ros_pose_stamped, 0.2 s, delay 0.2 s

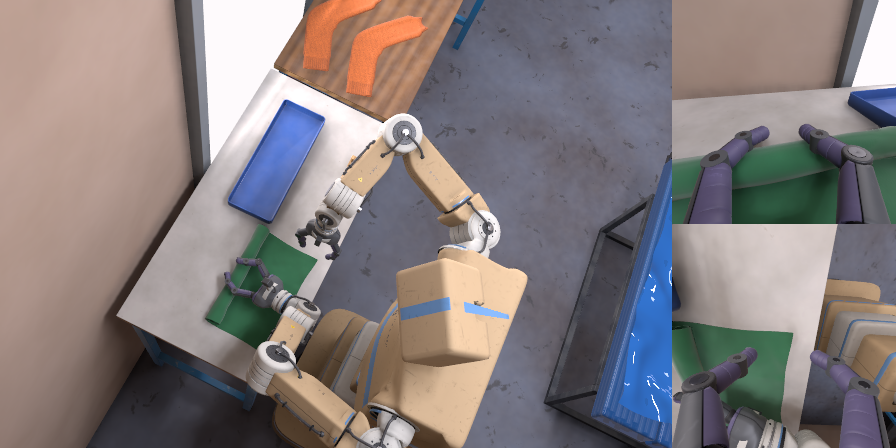R 358 -154 71, -1 11 -99, -100 -3 0, 59, tips 0 -38 146, 0 37 147. L 526 -11 38, 96 -17 -21, -17 -99 4, 32, tips 0 25 146, 0 -24 146. Base. Camera 282 463 1771, 3 -39 -92, -89 -44 15
right_pose: {position: {x: 0.3577, y: -0.1544, z: 0.0711}, orientation: {x: -0.717, y: 0.695, z: 0.040, w: 0.037}}
right_gripper: {position: 0.0587}
right_thumb: {thumb_x: 0.0000, thumb_y: -0.0380, thumb_z: 0.1461}
right_index: {index_x: 0.0000, index_y: 0.0373, index_z: 0.1466}
left_pose: {position: {x: 0.5257, y: -0.0107, z: 0.0385}, orientation: {x: 0.776, y: -0.052, z: 0.625, w: 0.069}}
left_gripper: {position: 0.0322}
left_thumb: {thumb_x: 0.0000, thumb_y: 0.0247, thumb_z: 0.1460}
left_index: {index_x: 0.0000, index_y: -0.0240, index_z: 0.1462}
base: {forward: 0.0000, left: 0.0000, turn_left: 0.000}

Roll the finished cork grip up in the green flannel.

right_pose: {position: {x: 0.3579, y: -0.1544, z: 0.0712}, orientation: {x: -0.717, y: 0.695, z: 0.040, w: 0.037}}
right_gripper: {position: 0.0593}
right_thumb: {thumb_x: 0.0000, thumb_y: -0.0380, thumb_z: 0.1462}
right_index: {index_x: 0.0000, index_y: 0.0375, index_z: 0.1466}
left_pose: {position: {x: 0.4949, y: -0.0114, z: 0.0496}, orientation: {x: 0.775, y: -0.053, z: 0.627, w: 0.067}}
left_gripper: {position: 0.0328}
left_thumb: {thumb_x: 0.0000, thumb_y: 0.0242, thumb_z: 0.1460}
left_index: {index_x: 0.0000, index_y: -0.0252, index_z: 0.1467}
base: {forward: 0.0000, left: 0.0001, turn_left: 0.000}
